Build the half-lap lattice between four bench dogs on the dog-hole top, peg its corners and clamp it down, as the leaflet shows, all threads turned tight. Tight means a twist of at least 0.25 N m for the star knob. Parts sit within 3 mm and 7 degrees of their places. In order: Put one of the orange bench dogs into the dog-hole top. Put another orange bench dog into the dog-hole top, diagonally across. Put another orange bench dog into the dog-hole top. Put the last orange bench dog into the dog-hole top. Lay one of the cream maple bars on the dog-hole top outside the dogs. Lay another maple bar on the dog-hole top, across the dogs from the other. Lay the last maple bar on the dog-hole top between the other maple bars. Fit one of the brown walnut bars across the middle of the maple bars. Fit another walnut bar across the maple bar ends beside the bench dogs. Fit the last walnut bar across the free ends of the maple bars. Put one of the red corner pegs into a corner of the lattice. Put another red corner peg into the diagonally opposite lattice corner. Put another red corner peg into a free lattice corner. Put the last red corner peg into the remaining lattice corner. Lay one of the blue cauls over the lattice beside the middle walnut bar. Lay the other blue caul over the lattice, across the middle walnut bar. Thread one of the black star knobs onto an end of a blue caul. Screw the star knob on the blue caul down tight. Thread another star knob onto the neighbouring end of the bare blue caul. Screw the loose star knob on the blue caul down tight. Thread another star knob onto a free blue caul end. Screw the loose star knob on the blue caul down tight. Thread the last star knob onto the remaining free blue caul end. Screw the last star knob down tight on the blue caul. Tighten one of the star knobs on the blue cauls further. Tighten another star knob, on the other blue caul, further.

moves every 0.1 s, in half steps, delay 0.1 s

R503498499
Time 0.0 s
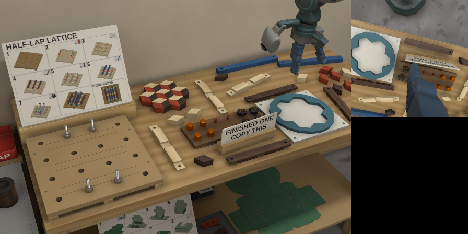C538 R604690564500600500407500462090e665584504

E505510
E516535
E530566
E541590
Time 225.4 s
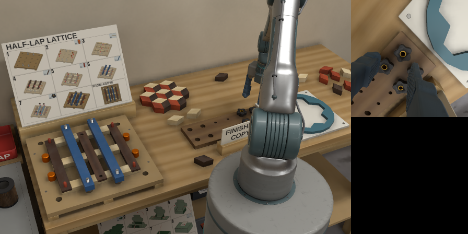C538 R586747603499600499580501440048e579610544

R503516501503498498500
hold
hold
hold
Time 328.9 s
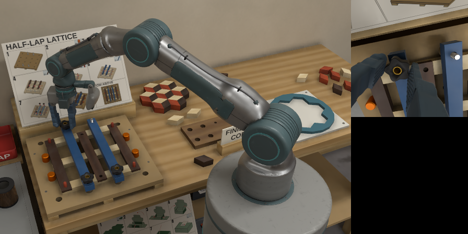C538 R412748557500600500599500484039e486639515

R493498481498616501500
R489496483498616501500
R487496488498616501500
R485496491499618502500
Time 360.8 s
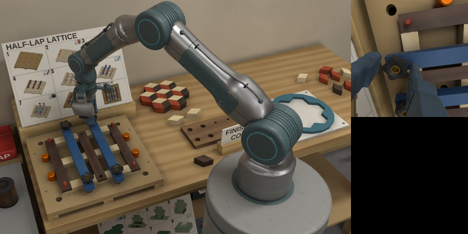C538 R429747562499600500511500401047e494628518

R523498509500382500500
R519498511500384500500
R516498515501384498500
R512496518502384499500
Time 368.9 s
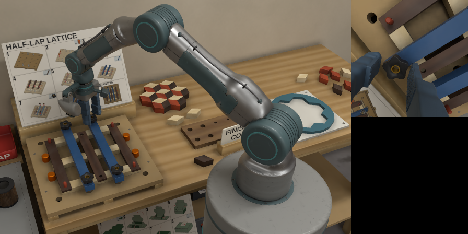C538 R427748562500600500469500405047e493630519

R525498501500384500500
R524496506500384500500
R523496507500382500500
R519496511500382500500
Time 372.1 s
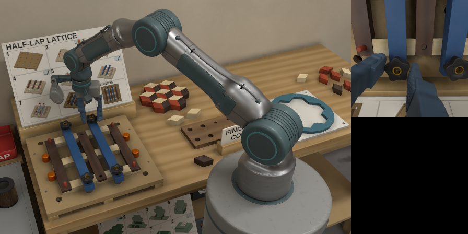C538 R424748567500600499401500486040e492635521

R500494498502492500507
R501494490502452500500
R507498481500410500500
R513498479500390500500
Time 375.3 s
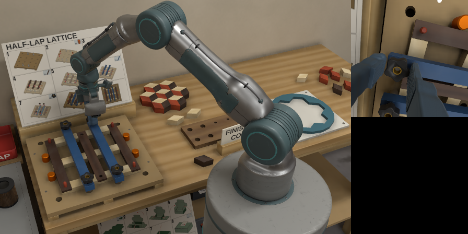C538 R430748563500600499531499405040e495628519

R490496498501562502500
R490496499502562502500
R490496500502562502500
R490496501500564502500
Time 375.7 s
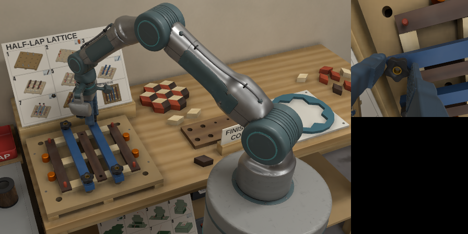C538 R428748563500600499485499401040e494630519

R490496502500560502500
R495496504503546501500
R501496502502532499500
R500496500500524500500
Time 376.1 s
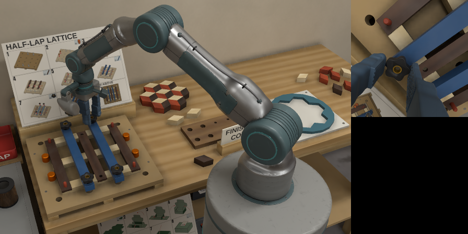C538 R426748564500600500450500414040e493631519

R500496500500522500500
R500496500501522502500
R498496501501522502500
R497496502500538500500
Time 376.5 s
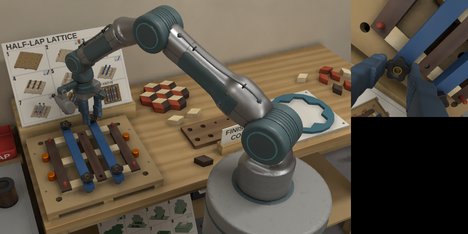C538 R426748564500600500436499423038e493632519

R502498499500500500500
hold
hold
hold
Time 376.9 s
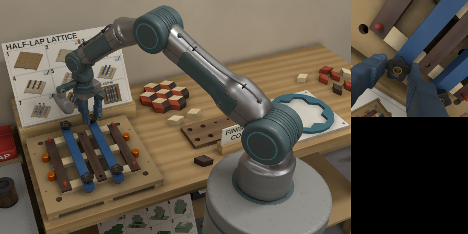C538 R426748564499600500434499425038e493632520

hold
R503498497500500500500
R500498500500516500500
R498498501502536499500
R497498503501542499500
R497498503500536500500
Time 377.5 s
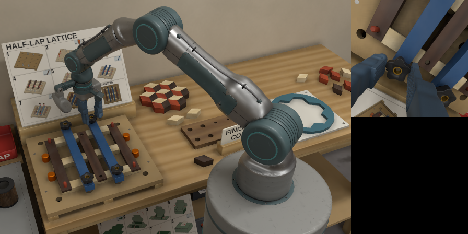C538 R425748565500600500423500436038e493632520

R499498502500524500500
hold
hold
hold
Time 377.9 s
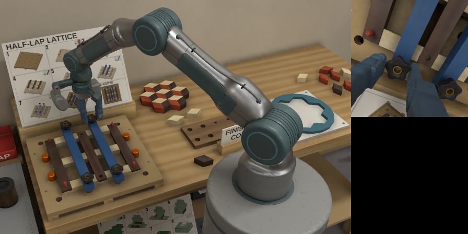C538 R425748565500600500416500445039e492633520

hold
R502498497500504500510
R502498497500504500509
hold
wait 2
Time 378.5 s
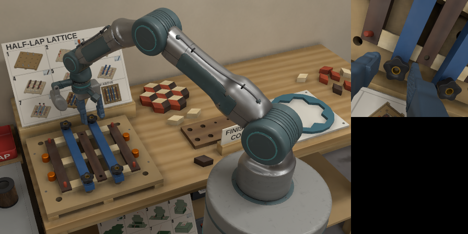C538 R424748565500600500415500447048e492633520

R501498498
hold
hold
hold
R503484499
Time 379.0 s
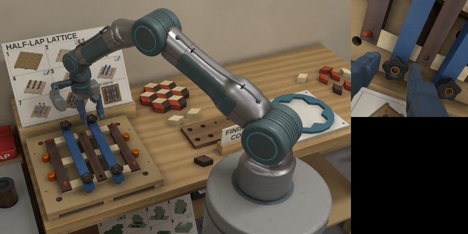C538 R424748565500600500415500447048e492634520

R504472498
R505456492502498501500
R512448481500496500500
R524446451500492500500
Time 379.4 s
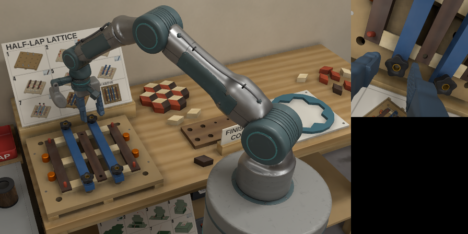C538 R424744564500600500415500447048e493630519

R540456419500486500500
R550468396500482500500
R555482392500480500500
R554492390498480499500
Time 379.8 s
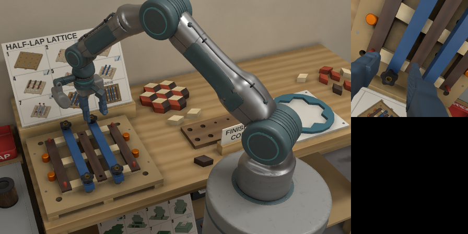C538 R432735549500600500421500439048e499615509

R555496390498480499500
R555498388499480499500
R555498389499480499500
R555502389499480499500
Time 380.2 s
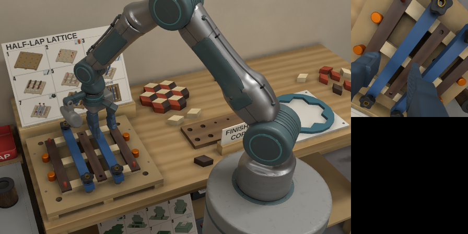C538 R443734525500600501431500428048e505603497

R553508394500482500500
R547518409498484501500
R536524429497488500500
R522526459499492498500
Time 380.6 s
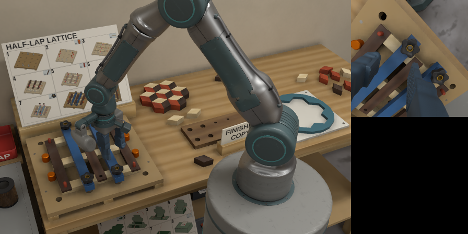C538 R454736503499600501441500419048e510596486

R511524480
R504514492
R503502498
R503496501498500501500
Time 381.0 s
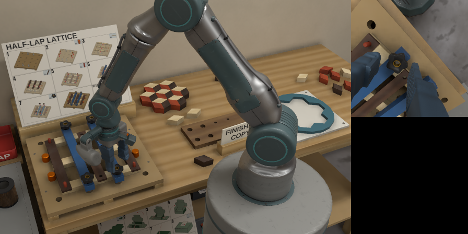C538 R457742498500600501444501417048e507598484

hold
hold
hold
hold
hold
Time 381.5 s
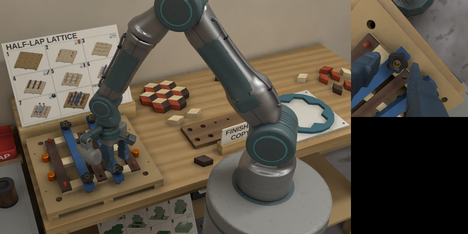C538 R457741498500600500444500417048e508597485

R501498497
hold
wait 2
R504506499
R506518501500502500500
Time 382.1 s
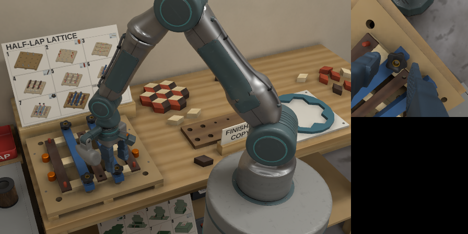C538 R456742497500600500444500417048e507598485

R506524501
R504522502
R504516502
R507510503
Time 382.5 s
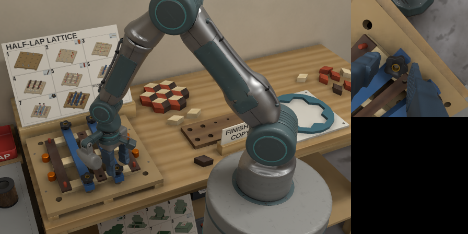C538 R457746498500600500443500418048e504600486

hold
R503498501
R503498501500500500460
R503498501500500500460
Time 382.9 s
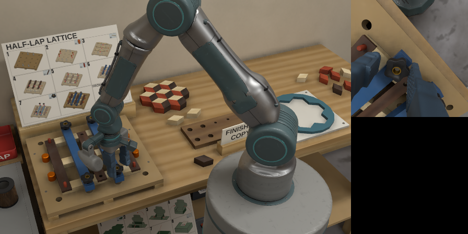C538 R457748498500600500443500418048e503601486

R503498501500500500460
R503498501500500500460
hold
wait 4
R499498503500528500500
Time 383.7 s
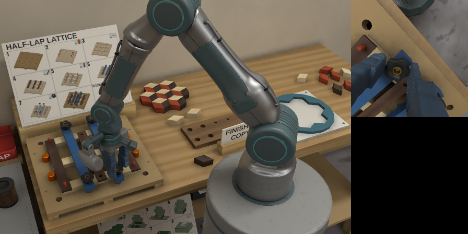C538 R457748499500600500443500418040e503601486

R496498505500556500500
R496498508500566500500
R497498509501566501500
R497498510502566501500
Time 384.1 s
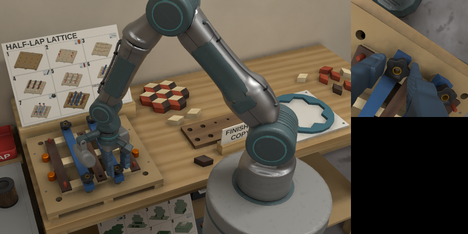C538 R456748499500600499424500435040e503602487

R499498509502562501500
R501498507502546501500
R503498505500530500500
R503498503500522500500
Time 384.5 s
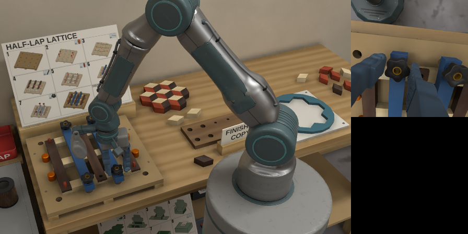C538 R455748501500600500403500475040e503602488

R504498503500522500500
R503498505502522500500
R504498504502522500500
R504498502500522498500
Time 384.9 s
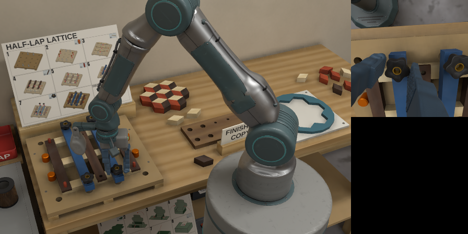C538 R455748502500600500400500493040e503602488

R504498502500522498500
R504498504500522500500
R504498504500522500500
R504498504500520500500
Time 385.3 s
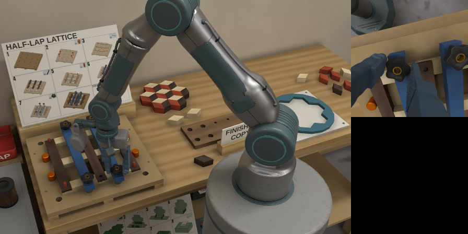C538 R455748503500600500400500510039e503602489

R505498503502522500500
R505498507502540500500
R506498509500554500500
R507498508500546500504
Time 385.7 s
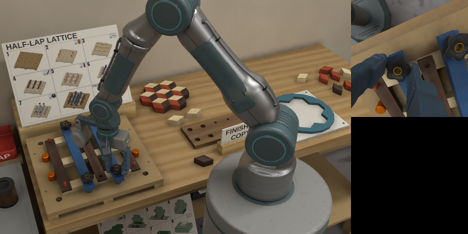C538 R455748504500600500404500529038e503602489

R501498497500488500500
hold
hold
hold
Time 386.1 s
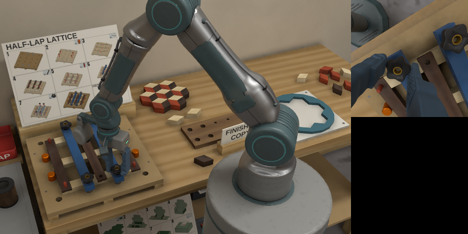C538 R455748504500600500406500535038e503602490

hold
R505498502500518500500
R506498504500536500500
R509498505500542500500
R507498505500538500500
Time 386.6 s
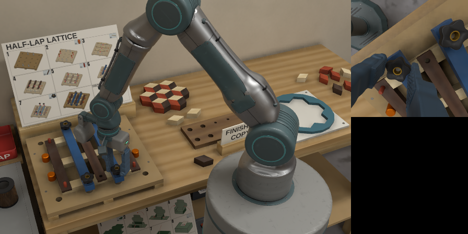C538 R455748505500600500409500542038e503602490

R508498502499524498500
R507498500
hold
hold
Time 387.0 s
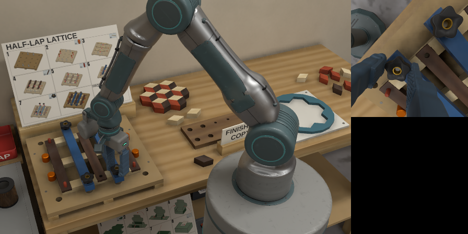C538 R456748506500600500419500559039e503602490

hold
R504498499502504499510
R504498499502502499509
hold
R506498498
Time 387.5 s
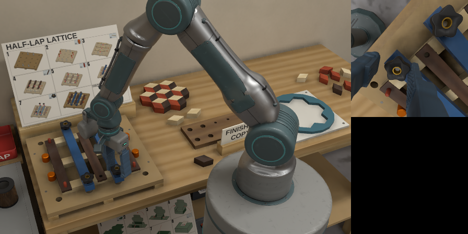C538 R456748506500600500420500560049e503602490

R504498499
R503498500
hold
hold
R502484499
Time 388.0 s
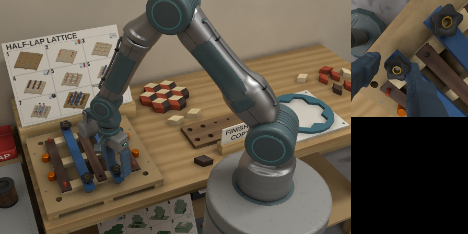C538 R456748506500600500420500560048e503602490

R500470500
R498454497498490501500
R493446490500478500500
R485452482500456500500
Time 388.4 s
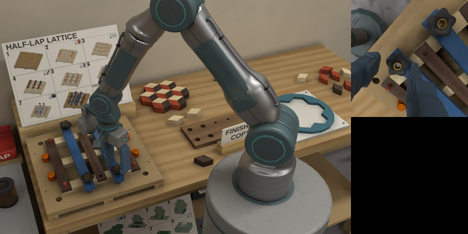C538 R455743506500600500418500558048e506600489

R477464475500438500500
R472476471500428500500
R471484472500424500500
R472490471500424500500
